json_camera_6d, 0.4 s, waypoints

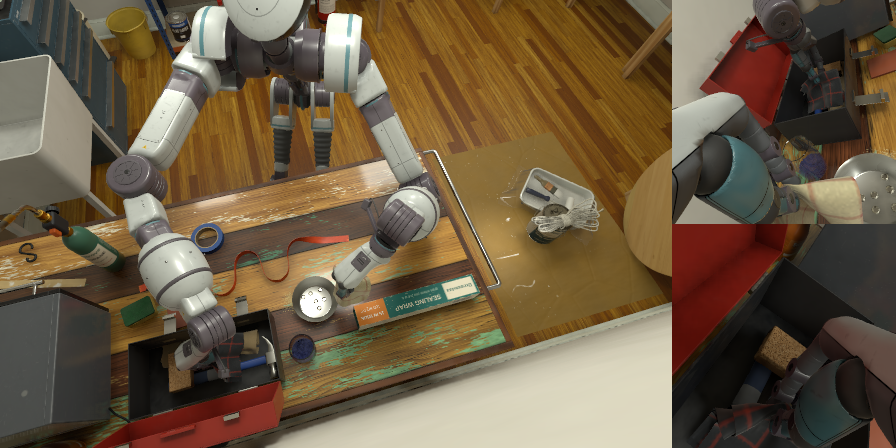R -355 381 1022, 16 40 90, -95 30 3, 0, tips 22 47 154, 33 64 155, 7 61 154. L 31 160 961, -6 50 86, 73 -57 38, 0, tips 22 -45 154, 31 -63 155, 6 -61 153. Base. Camera 1192, 0 -44 -90
{"right": {"position": [-0.355, 0.381, 1.022], "rotation": [0.259, 0.866, -0.428, -0.953, 0.301, 0.033], "gripper": 0.000, "thumb": [0.022, 0.047, 0.154], "index": [0.033, 0.064, 0.155], "middle": [0.007, 0.061, 0.154]}, "left": {"position": [0.031, 0.160, 0.961], "rotation": [-0.682, -0.652, 0.331, 0.729, -0.569, 0.381], "gripper": 0.000, "thumb": [0.022, -0.045, 0.154], "index": [0.031, -0.063, 0.155], "middle": [0.006, -0.061, 0.153]}, "base": [0.000, 0.000, 0.000]}

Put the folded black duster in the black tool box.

{"right": {"position": [-0.379, 0.395, 1.036], "rotation": [0.258, 0.867, -0.426, -0.946, 0.316, 0.071], "gripper": 0.000, "thumb": [0.025, 0.078, 0.141], "index": [0.029, 0.043, 0.146], "middle": [0.007, 0.053, 0.150]}, "left": {"position": [0.031, 0.160, 0.961], "rotation": [-0.681, -0.653, 0.331, 0.729, -0.569, 0.380], "gripper": 0.000, "thumb": [0.025, -0.077, 0.141], "index": [0.028, -0.041, 0.145], "middle": [0.007, -0.054, 0.149]}, "base": [0.000, 0.000, 0.000]}
